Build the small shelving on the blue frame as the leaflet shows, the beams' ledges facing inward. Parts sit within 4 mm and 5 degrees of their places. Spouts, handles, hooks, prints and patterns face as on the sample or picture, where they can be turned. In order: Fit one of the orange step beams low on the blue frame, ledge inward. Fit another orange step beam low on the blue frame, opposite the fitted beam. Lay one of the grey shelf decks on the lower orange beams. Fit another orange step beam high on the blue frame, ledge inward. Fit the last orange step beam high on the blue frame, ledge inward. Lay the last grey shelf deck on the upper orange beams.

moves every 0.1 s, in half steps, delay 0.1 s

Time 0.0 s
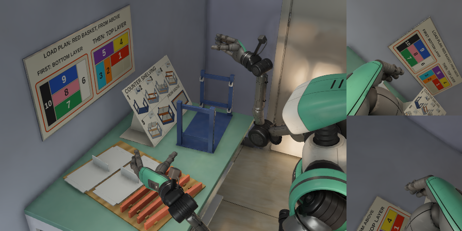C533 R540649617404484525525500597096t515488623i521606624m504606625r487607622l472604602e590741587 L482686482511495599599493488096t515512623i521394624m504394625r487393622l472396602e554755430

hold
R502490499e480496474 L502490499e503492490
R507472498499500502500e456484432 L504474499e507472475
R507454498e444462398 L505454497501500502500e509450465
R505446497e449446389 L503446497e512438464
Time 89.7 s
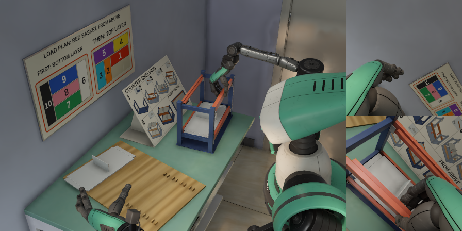C533 R551717632527596493407528522007t515534624i521558625m504555626r488554621l473553609e627669582 L452674431493495600600493507096t515512623i521394624m504394625r487393622l472396602e538738383

R502506501t499503499i500499500r500499500l500501500
R500504500t500499500i500501500m500501500r500501500
Rt500499500i500501500r500502500l500501500
R498500499t500499500i500502500m500502500r500502500l500502500
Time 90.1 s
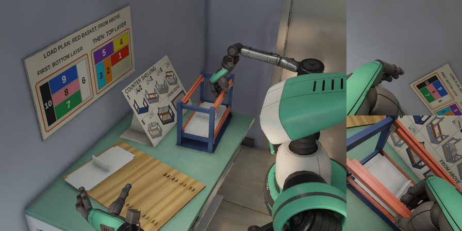C533 R551718632526596493406527522009t515533624i521559626m504555626r488555621l473554609e627669582 L452674431493495600600493507096t515512623i521394624m504394625r487393622l472396602e538738383

Rt500498500i500503500m500503500r500503500l500503500
Rt500495500i500506500m500507500r500507500l500507500
Rt500490500i500509500m500512500r500509500l498514501
Rt500493500r500510500l499512501
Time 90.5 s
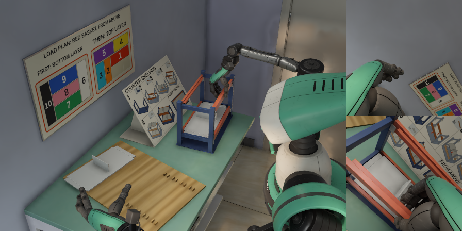C533 R551718632526596493406527522018t515529625i521563626m504561626r488561621l473560609e627669582 L452674431493495600600493507096t515512623i521394624m504394625r487393622l472396602e538738383

Rt500497500r500507500l500509500
hold
Rm500501499
R500490500l500501500
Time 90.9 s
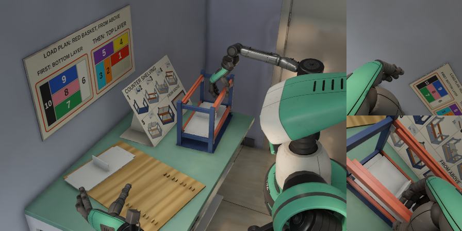C533 R551718632526596493406527522030t515524625i521569626m504569626r488569621l472571609e627669582 L452674431493495600600493507096t515512623i521394624m504394625r487393622l472396602e538738383

R499474502
R494454498501500502500t500503500i500498500m500499500r500497500l500497500
R486436492501498502500t500508499i499495499m500498500
R468430479504492507500t500504500i500496500m500496500l500497500
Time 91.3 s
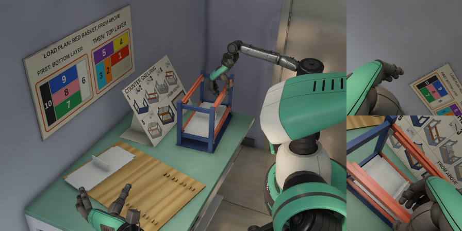C533 R550712632525597493406526522028t515526625i521568626m504569625r488568621l472570609e626669582 L452674431493495600600493507096t515512623i521394624m504394625r487393622l472396602e538738383

R441438464507486514500t500505499i500497499m500499500
R418454451509482519500t500499500i501500500m500499500
R405472444511476522500i500501500m500499500
R402484441512474524500i500501500
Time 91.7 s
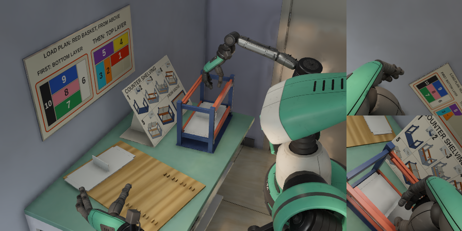C533 R539702626517598499403517515020t515530624i521565625m504567625r488566621l472568609e624669584 L452674430493495600600493507096t515512623i521394624m504394625r487393622l472396602e538738383

R400492440514472524500
R400496440516472525500
R400500440516470525500
R402506441517470523500
